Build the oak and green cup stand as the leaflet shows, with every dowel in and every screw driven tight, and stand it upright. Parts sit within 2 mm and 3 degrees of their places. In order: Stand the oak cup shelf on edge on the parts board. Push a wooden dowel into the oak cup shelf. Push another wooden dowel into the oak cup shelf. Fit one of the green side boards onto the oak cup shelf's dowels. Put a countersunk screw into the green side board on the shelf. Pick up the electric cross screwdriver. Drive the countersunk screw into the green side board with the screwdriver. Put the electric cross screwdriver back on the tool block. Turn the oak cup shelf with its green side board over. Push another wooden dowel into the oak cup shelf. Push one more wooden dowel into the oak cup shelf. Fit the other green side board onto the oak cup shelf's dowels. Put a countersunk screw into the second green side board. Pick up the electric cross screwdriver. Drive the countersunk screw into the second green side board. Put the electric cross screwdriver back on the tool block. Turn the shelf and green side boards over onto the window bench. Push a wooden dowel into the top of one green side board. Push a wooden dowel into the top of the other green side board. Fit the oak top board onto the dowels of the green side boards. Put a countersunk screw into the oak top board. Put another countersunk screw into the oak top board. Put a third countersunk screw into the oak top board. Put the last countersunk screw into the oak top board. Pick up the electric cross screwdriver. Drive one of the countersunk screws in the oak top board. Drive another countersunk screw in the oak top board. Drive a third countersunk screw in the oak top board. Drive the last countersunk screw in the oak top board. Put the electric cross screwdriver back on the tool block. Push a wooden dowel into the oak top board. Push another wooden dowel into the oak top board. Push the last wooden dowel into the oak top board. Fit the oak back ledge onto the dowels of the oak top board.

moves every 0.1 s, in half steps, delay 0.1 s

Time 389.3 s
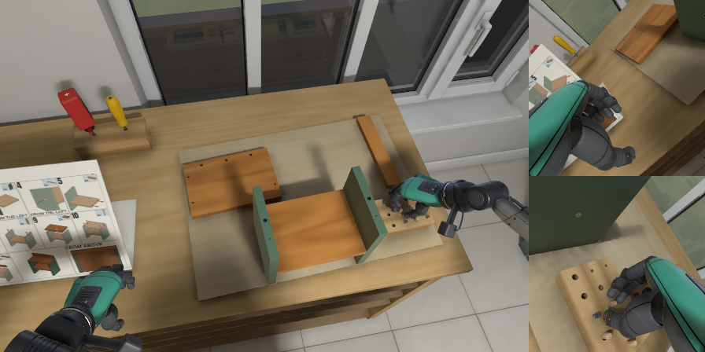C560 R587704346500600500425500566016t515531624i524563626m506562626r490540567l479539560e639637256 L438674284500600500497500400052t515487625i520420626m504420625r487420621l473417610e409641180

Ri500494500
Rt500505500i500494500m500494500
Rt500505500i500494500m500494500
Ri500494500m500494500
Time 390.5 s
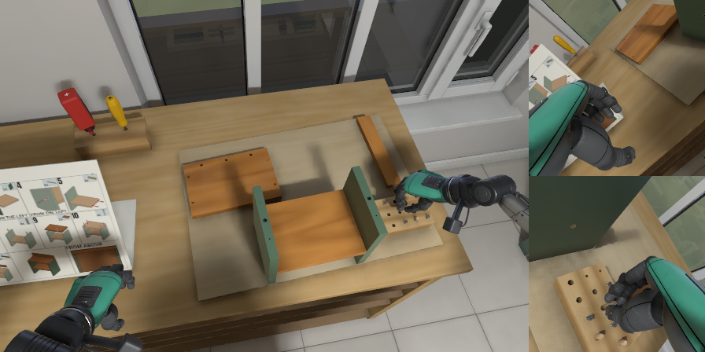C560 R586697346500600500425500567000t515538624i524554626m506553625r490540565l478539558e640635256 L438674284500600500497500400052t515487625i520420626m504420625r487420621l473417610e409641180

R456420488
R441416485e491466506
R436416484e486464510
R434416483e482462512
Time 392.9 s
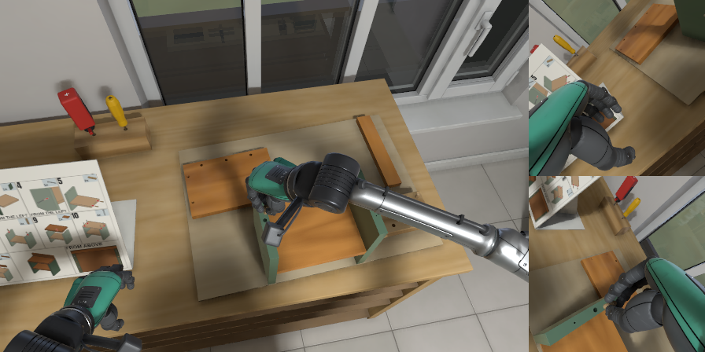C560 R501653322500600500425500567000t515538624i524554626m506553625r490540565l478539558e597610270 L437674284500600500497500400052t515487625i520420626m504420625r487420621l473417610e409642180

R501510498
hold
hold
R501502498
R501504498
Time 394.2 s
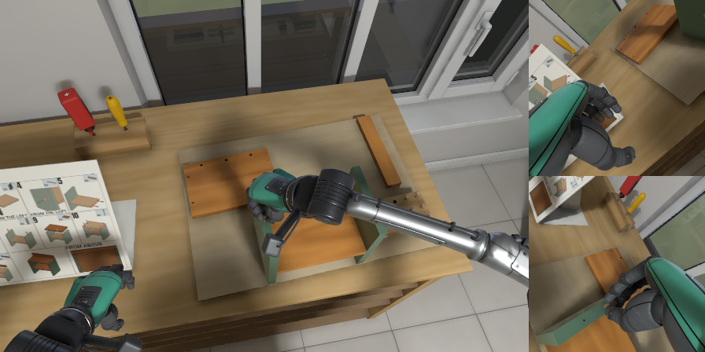C560 R502660321500600500425500566000t515538624i524553625m506553625r490540565l478539558e598612271 L438674284500600500497500400052t515487625i520420626m504420625r487420621l473417610e409642180

Rt500493500i500508500m500509500
R500500500i500508500
Ri500505500r500500501l500500501
hold
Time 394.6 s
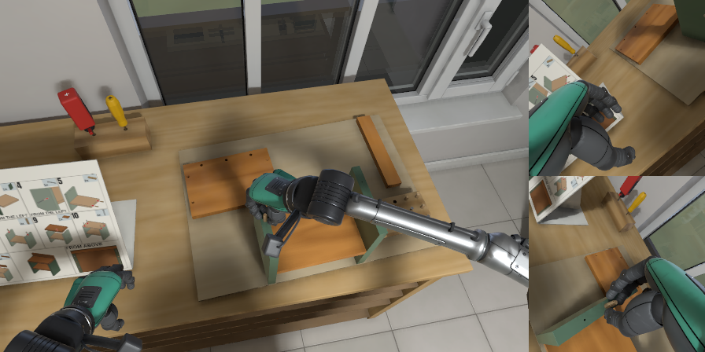C560 R502661321500600500425500567013t515533624i524561625m506561625r490540565l479539559e598612271 L438674284500600500497500400052t515487625i520420626m504420625r487420621l473417610e409642180

hold
R500496500
R500478500e498488496
R497462501e492480495
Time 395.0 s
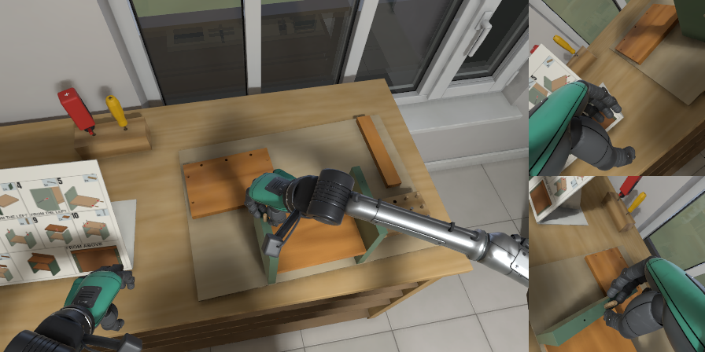C560 R502660321500600500425500567016t515531624i524563625m506562625r490540566l479539560e598612271 L438674284500600500497500400052t515487625i520420626m504420625r487420621l473417610e409642180

R486468510
R476488518
R482508517
R493518507
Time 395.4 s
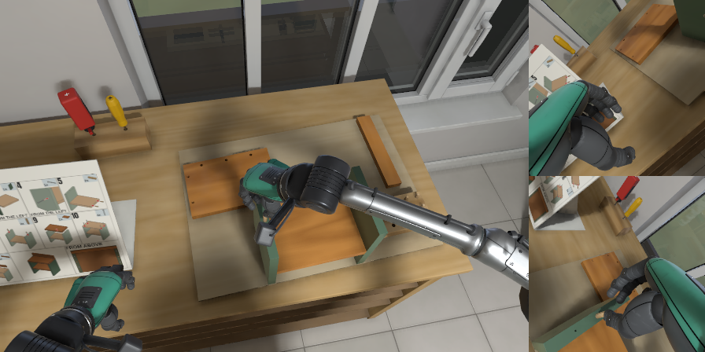C560 R498655324500600500425500566016t515531624i524563625m506562625r490540566l479539560e594610271 L438674284500600500497500400052t515487625i520420626m504420625r487420621l473417610e409642180

R500522500
R501522498
R503528499
R502530501t500499501
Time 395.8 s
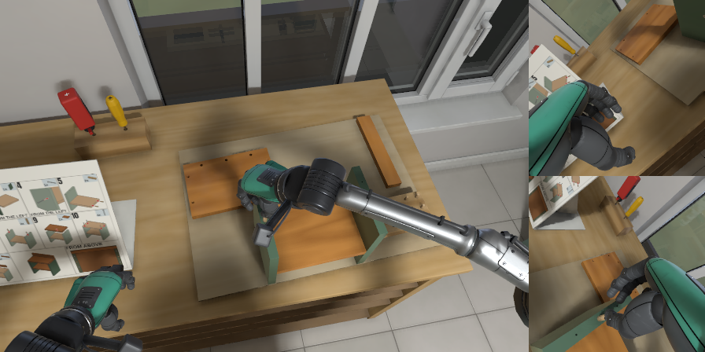C560 R498658324500600500425499567015t515533623i524563625m506562625r490540566l479539560e593612271 L438673283500600500497500400052t515487625i520420626m504420625r487420621l473417610e409642180

R501510503
R502488504t500497502
R510458507
R527436510e517474489
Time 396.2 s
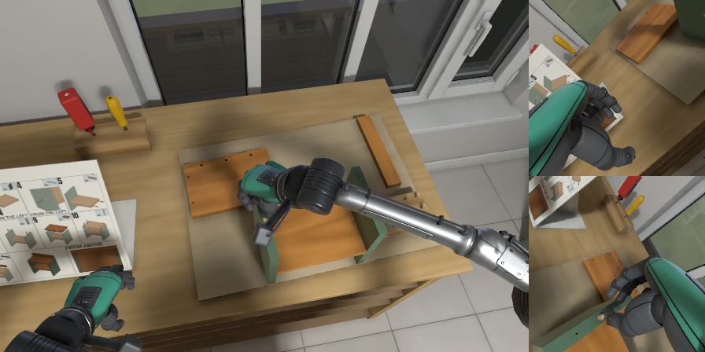C560 R498658324500600500425501566015t515532624i524563625m506562625r490540566l479539560e593612272 L438674284500600500497500400052t515487625i520420626m504420625r487420621l473417610e409642180

R559444515t501500500
R586460523
R600474530t500501499
R602476534e565502485
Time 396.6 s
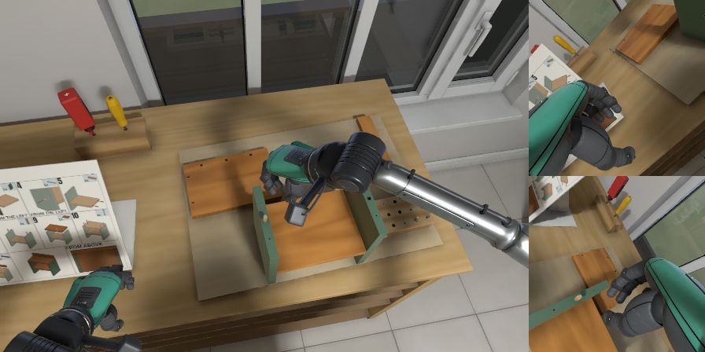C560 R512646328500600500425500567016t515531625i524563625m506562625r490540566l479539560e601609270 L438674283500600500497500400052t515487625i520420626m504420625r487420621l473417610e409642180

R601478533
R597478530
R594486528
R592498527
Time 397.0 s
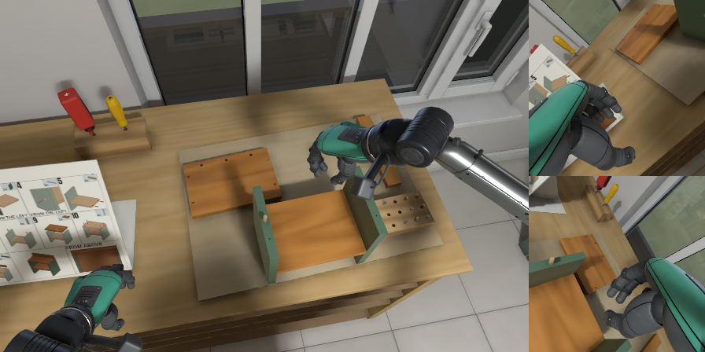C560 R532642335500600500425500567016t515531624i524563625m506562625r490540566l479539560e613611267 L438674284500600500497500400052t515487625i520420626m504420625r487420621l473417610e409642180

R588518527e542516487
R582534528e540520486
R576550523e535524490
R572564521
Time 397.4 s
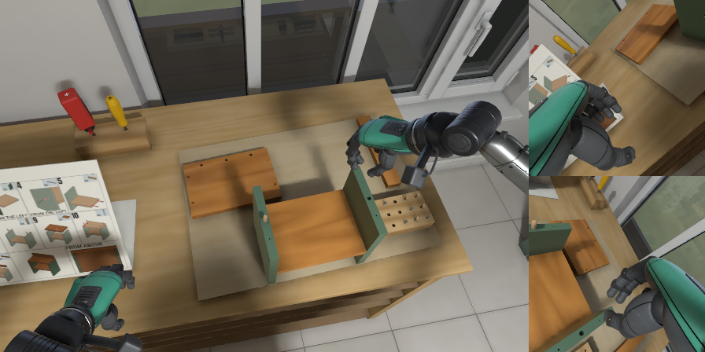C560 R550647341500600500425500567016t515531624i524563625m506562625r490540566l479539560e623614264 L438674284500600500497500400052t515487625i520420626m504420625r487420621l473417610e409642180

R568574521
R568578521
R566582519
R566580519
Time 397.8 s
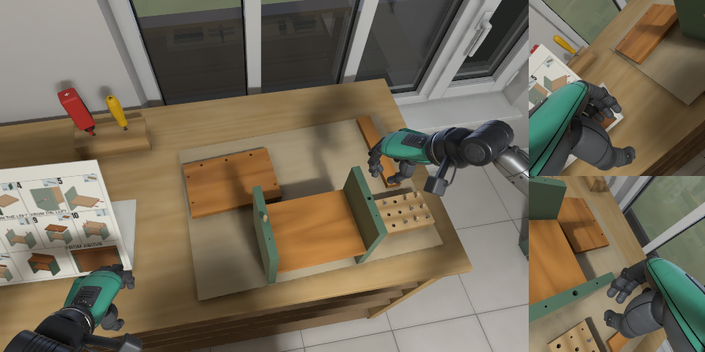C560 R565662346500600500425500566016t515531624i524563625m506562625r490540566l479539560e630622262 L438674284500600500497500400052t515487625i520420626m504420625r487420621l473417610e409642180

R566580519e519526489
R566582519
R566582519
R568584521
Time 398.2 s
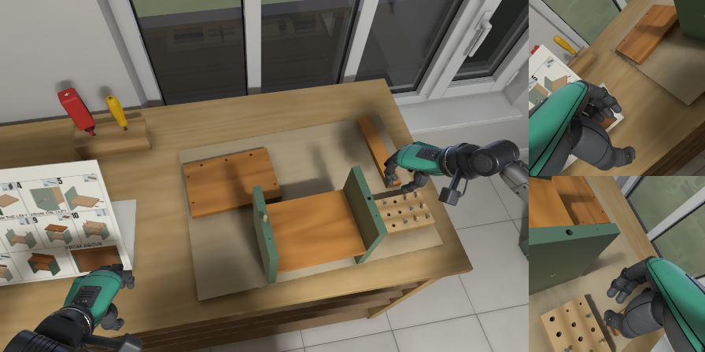C560 R578679350500600500425500566016t515531624i524563625m506562625r490540566l479539560e634628260 L438674284500600500497500400052t515487625i520420626m504420625r487420621l473417610e409642180

R567580522
R562574519
R538548511
R515518503
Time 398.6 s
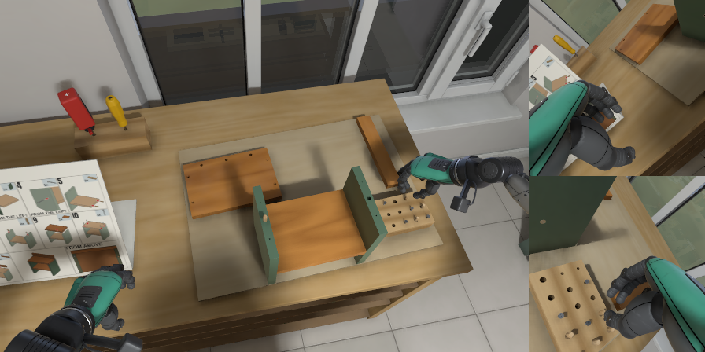C560 R590694354500600500425500566016t515531624i524563625m506562625r490540566l479539560e634636260 L438674284500600500497500400052t515487625i520420626m504420625r487420621l473417610e409642180

hold
hold
hold
hold
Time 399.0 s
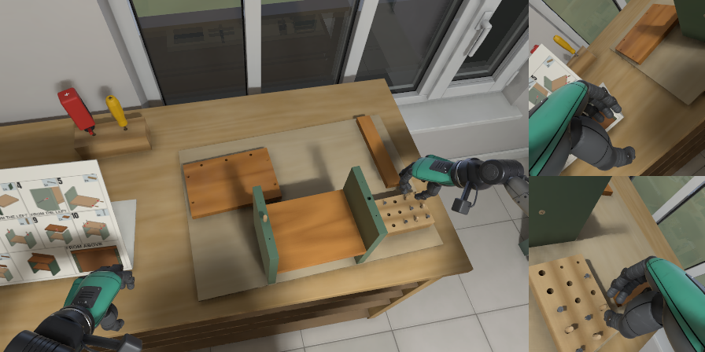C560 R592696355500600500425500566016t515531624i524563625m506562625r490540566l479539560e634638260 L438674284500600500497500400052t515487625i520420626m504420625r487420621l473417610e409642180

R500516500
R500530500
R500536500
R500528500
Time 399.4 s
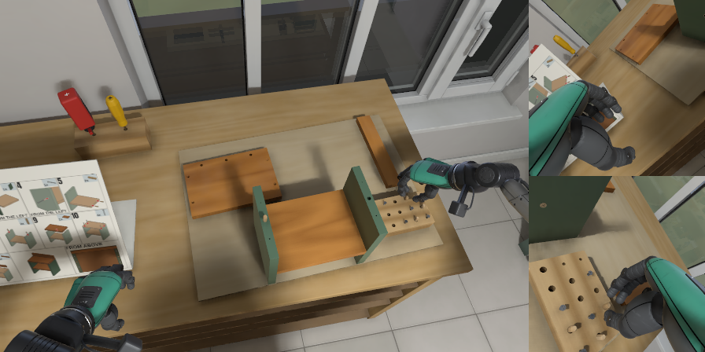C560 R592701355500600500425500566016t515531624i524563625m506562625r490540566l479539560e634639261 L438674284500600500497500400052t515487625i520420626m504420625r487420621l473417610e409642180

R500518500
hold
hold
Rt500502500i500497500m500497500
Rt500504500i500495500m500495500
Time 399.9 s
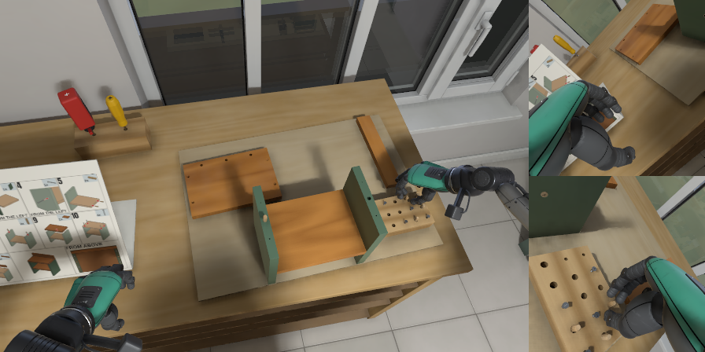C560 R592704355500600500425500567016t515531624i524563625m506562625r490540566l479539560e633641261 L438674284500600500497500400052t515487625i520420626m504420625r487420621l473417610e409642180

Rt500504500i500495500
Rt500504500i500494500m500495500
Rt500504500i500494500m500495500
Rt500504500i500494500m500495500
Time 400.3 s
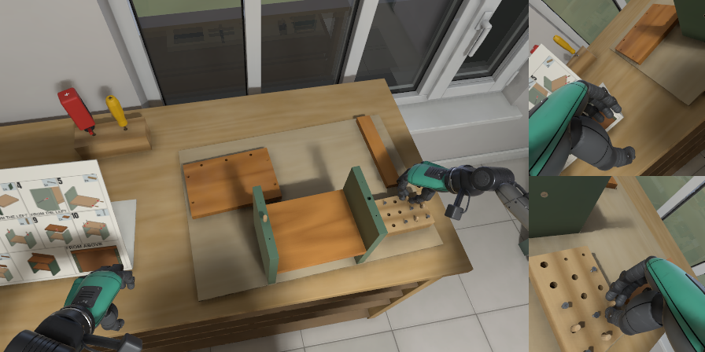C560 R592704355500600500425500567005t515536624i524556626m506556625r490540566l479539560e633641261 L438674284500600500497500400052t515487625i520420626m504420625r487420621l473417610e409642180

Rt500504500i500495500m500495500
Rt500501499i499498499m500499499
R500498500r500500499l500500499
R500490500
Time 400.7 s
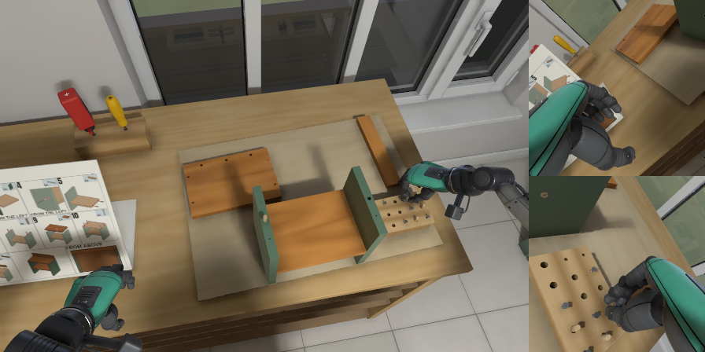C560 R592704355500600500425500567000t515538624i524552626m506552625r490540566l479539560e633641261 L438674284500600500497500400052t515487625i520420626m504420625r487420621l473417610e409642180

R500480500t500501500e502484501
R498474499r500501499
R499472497
R499458497l500500499
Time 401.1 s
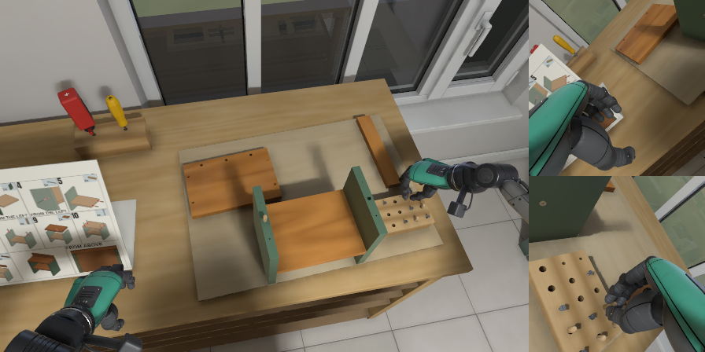C560 R592700355500600500425500567000t515538624i524553625m506553625r490540565l479539559e633638261 L438674284500600500497500400052t515487625i520420626m504420625r487420621l473417610e409642180

R493442496
R474432488
R456428476
R442428469
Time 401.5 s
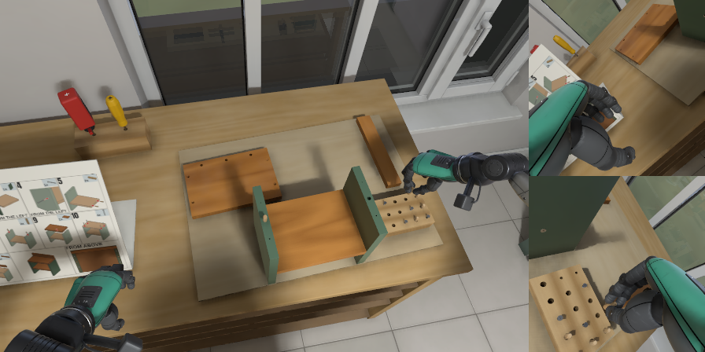C560 R590690354500600500425500567000t515538624i524553625m506553625r490541565l478539558e635635260 L438674284500600500497500400052t515487625i520420626m504420625r487420621l473417610e409642180

R437428466
R433426463e502462494
R435426464
R435426464
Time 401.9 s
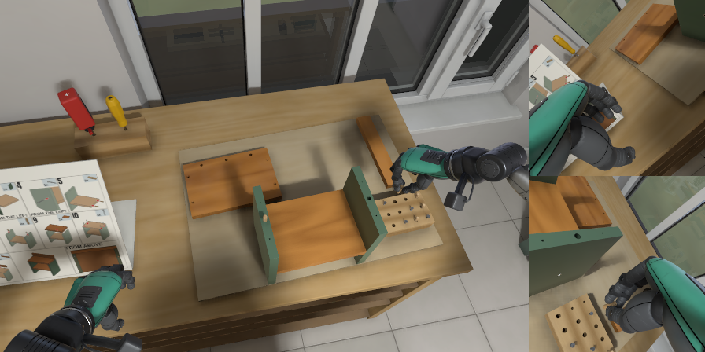C560 R576672345500600500425500567000t515538624i524553625m506553625r490541565l478539558e637628258 L438674284500600500497500400052t515487625i520420626m504420625r487420621l473417610e409642180

R433430463
R435426464
R438430467
R448452470
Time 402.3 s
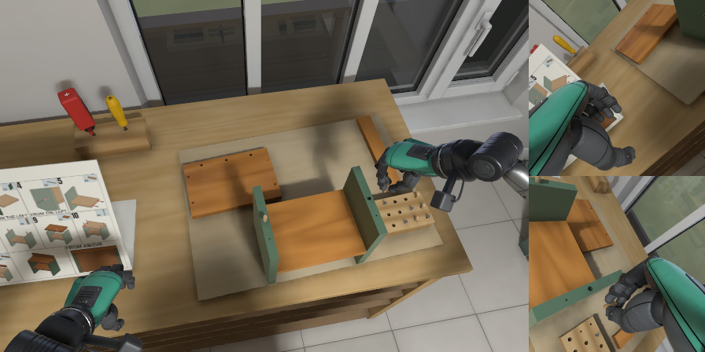C560 R562658338500600500425500567000t515538624i524553625m506553625r490541564l478539558e635622258 L438674284500600500497500400052t515487625i520420626m504420625r487420621l473417610e409641180

R462478478
R479510489e498496499
R492530497e501500498
R500526500e503506499
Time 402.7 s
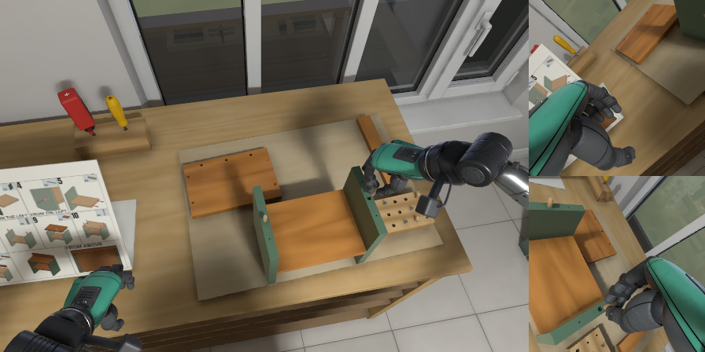C560 R555655334500600500425500567000t515538624i524553625m506553625r490541564l478539558e633619259 L438674284500600500497500400052t515487625i520420626m504420625r487420621l473417610e409641180

hold
hold
hold
hold
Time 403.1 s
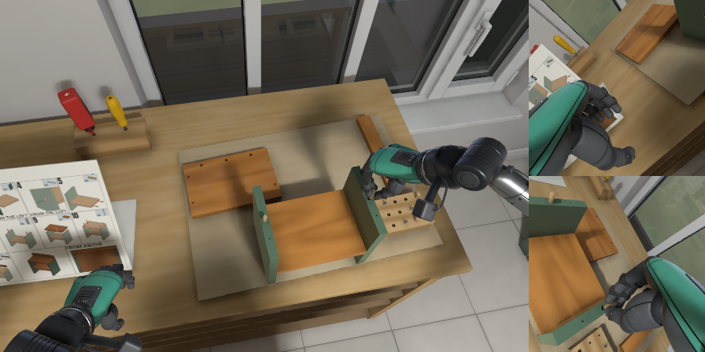C560 R555657334500600500425500567000t515538624i524553625m506553625r490541564l478539558e633620259 L438674284500600500497500400052t515487625i520420626m504420625r487420621l473417610e409642180

R500502500
hold
R500504500
R500506500
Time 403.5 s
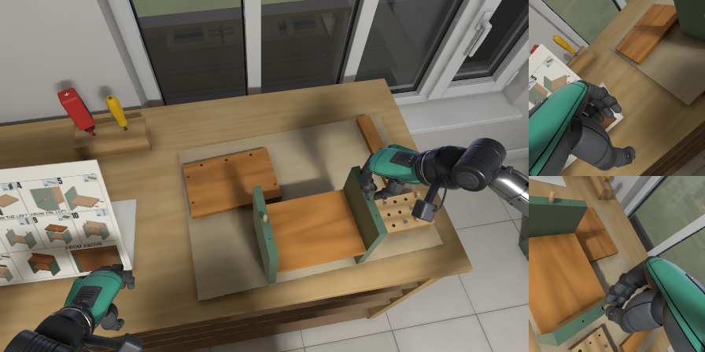C560 R555658334500600500425500567000t515538624i524553625m506553625r490541564l478539558e633620259 L438674284500600500497500400052t515487625i520420626m504420625r487420621l473417610e409642180

R501508498
R501508498
R500510500
Rt500499500i500502500m500502500l501500500
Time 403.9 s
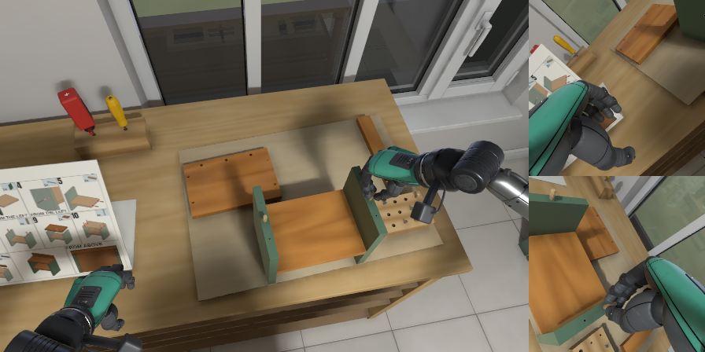C560 R555659334500600500425500567000t515538624i524553625m506553625r490541564l478539558e633620259 L438674284500600500497500400052t515487625i520420626m504420625r487420621l473417610e409642180

Rt500496500i500506500m500506501r500499501l501500501
Rt500494500i501509500m500509501l500500502
Ri500508500r500500501
Rl500500501
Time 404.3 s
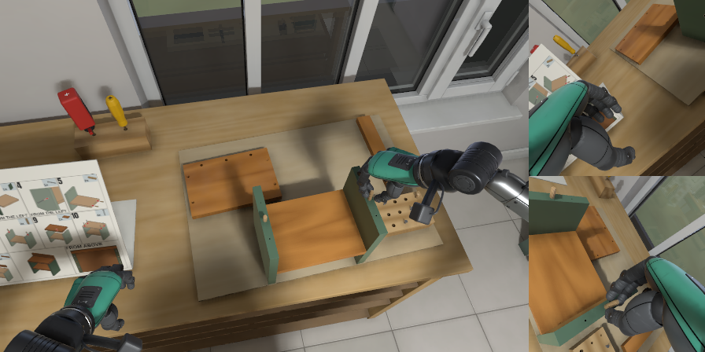C560 R555660334500600500425500567008t515535624i524558625m506558625r490540565l479539559e633621259 L438674284500600500497500400052t515487625i520420626m504420625r487420621l473417610e409642180

hold
hold
R500496500
R500478500
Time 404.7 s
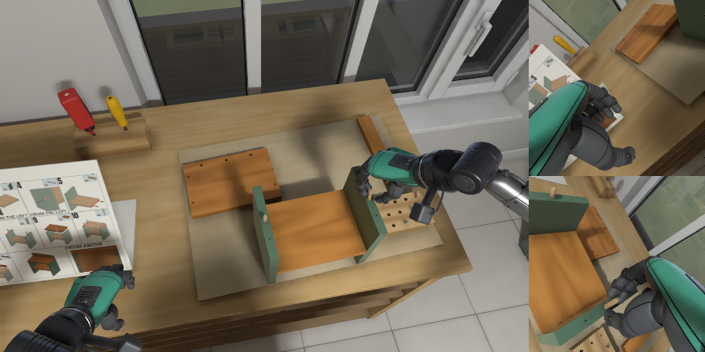C560 R555660334500600500425500567015t515532624i524562625m506562626r490540566l479539560e633621259 L438674284500600500497500400052t515487625i520420626m504420625r487420621l473417610e409642180

R500462500
R494470506
R488488511
R485500516
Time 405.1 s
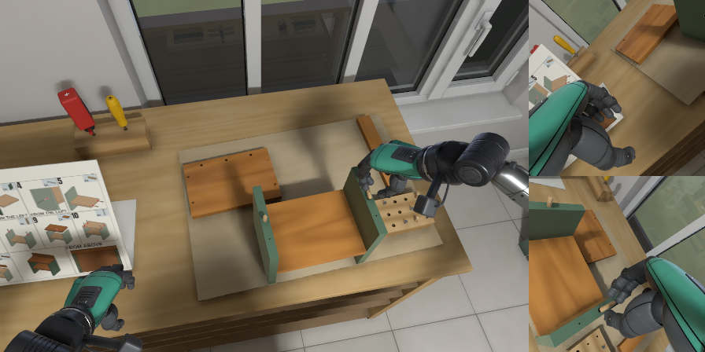C560 R554655335500600500425500566015t515532624i524562625m506562626r490540566l479539560e632619260 L438674284500600500497500400052t515487625i520420626m504420625r487420621l473417610e409642180

R486502515
R492510509
R496516502
R500522500
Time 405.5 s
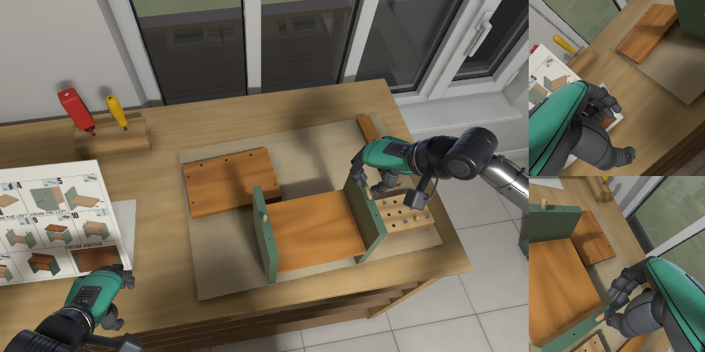C560 R552656337500600500425500567015t515532624i524562625m506562626r490540566l479539560e629619262 L438674284500600500497500400052t515487625i520420626m504420625r487420621l473417610e409642180

R501522498
R500522500
R500518500
R500498500e499492497
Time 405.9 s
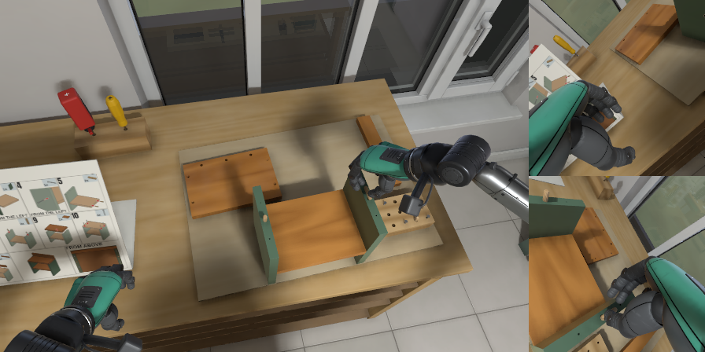C560 R552661337500600500425500566015t515532624i524562625m506562626r490540566l479539560e630621262 L438674284500600500497500400052t515487625i520420626m504420625r487420621l473417610e409642180

R500474500
R500454500
R501444498
R500432500
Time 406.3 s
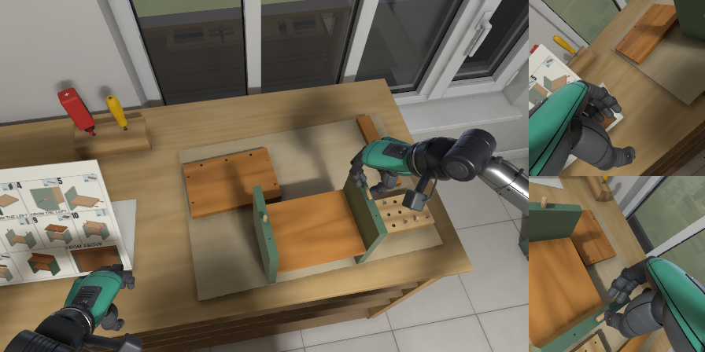C560 R552655337500600500425500567015t515532624i524562625m506562626r490540566l479539560e629619262 L438674284500600500497500400052t515487625i520420626m504420625r487420621l473417610e409642180

R500428500
R500452500
R498480499
hold
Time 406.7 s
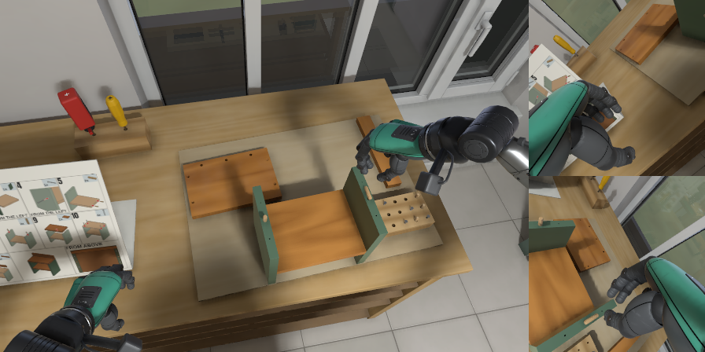C560 R552643337500600500425500566015t515532624i524562625m506562626r490540566l479539560e627615262 L438674284500600500497500400052t515487625i520420626m504420625r487420621l473417610e409642180

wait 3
Rt500498501i500502501m500500499
Rt500489502i499513503m500493494
Rt500475502i498528502m499482476
Rt500464499i494536498m500481460
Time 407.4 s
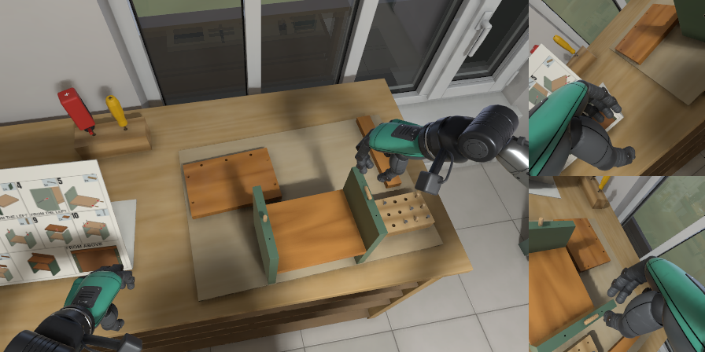C560 R552643337500600500425500567020t515529625i523566627m506561624r490540566l479539560e627615262 L438674284500600500497500400052t515487625i520420626m504420625r487420621l473417610e409642180

Rt500467497i495530496m500492462
Ri494517496m501498477
Rm501499491
Rm501500494
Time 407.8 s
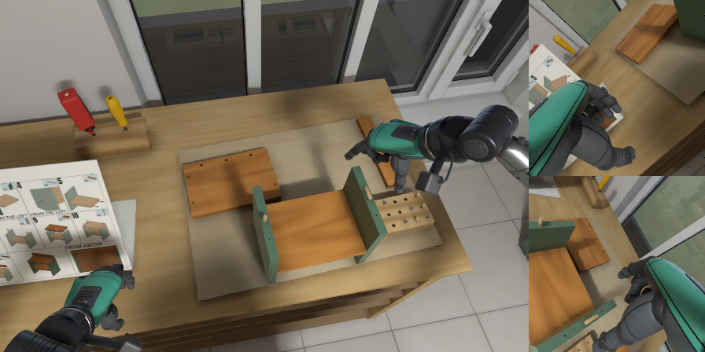C560 R552643337500600500425500567069t515491624i518605624m506544580r490540566l479539560e627615262 L438674284500600500497500400052t515487625i520420626m504420625r487420621l473417610e409642180

Rm500501496
R503506499500492500500t500509501i499494502
R503516499500478500500t501515501i500489502
R504522498500468500500t501515499i500488501e499514504
